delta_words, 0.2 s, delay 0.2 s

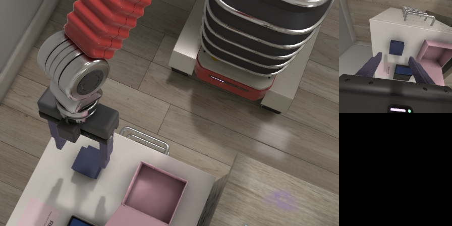R -173 779 115, -14 94 -31, 92 0 -39, 86. Camera 883, 0 97 24, 100 0 0

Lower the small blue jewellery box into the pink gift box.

R right 1 down 9 near 2 tipaway 0
